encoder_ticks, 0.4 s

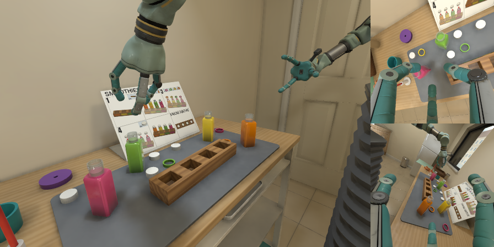R joints -50 114 18 108 10 66 119, 426 -222 288, 15 98 -8, 99 -15 1, 142, tips 0 -82 147, 71 41 147, -71 41 147. L joints 116 56 -115 87 -115 76 -77, 627 417 270, 48 6 -87, 6 -100 -4, 51, tips 0 33 147, 29 -17 146, -29 -17 146. Torso joints 369. Base. Camera 251 645 346, 65 -70 -31, -74 -67 -5
1476,3346,2257,3282,2163,2796,3402,142,0,-82,147,71,41,147,-71,41,147,3370,2683,736,3035,745,2908,1177,51,0,33,147,29,-17,146,-29,-17,146,369,0,0,2048

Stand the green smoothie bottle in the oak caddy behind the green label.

1491,3341,2250,3301,2165,2779,3407,142,0,-82,147,71,41,147,-71,41,147,3375,2696,735,3047,742,2909,1176,51,0,33,147,29,-17,147,-29,-17,147,369,63,-78,2048
